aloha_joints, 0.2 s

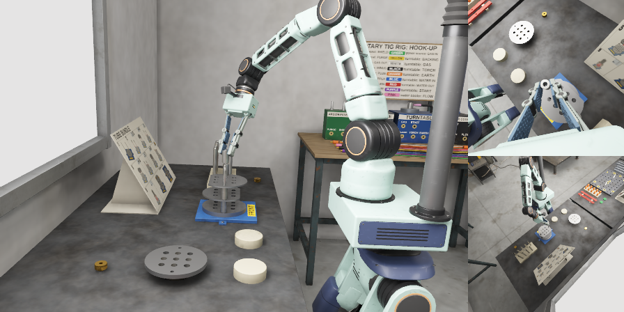R joints 62 21 16 105 25 66 -119, 404 -229 1084, 24 43 -87, 87 -50 0, 21. Torso joints 398. Base. Camera 372 1029 1360, 1 -97 -23, -100 -2 4
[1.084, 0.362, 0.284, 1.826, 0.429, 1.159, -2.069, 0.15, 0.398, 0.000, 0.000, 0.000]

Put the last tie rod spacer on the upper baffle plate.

[1.082, 0.371, 0.284, 1.838, 0.431, 1.140, -2.077, 0.00, 0.398, 0.000, 0.000, 0.000]
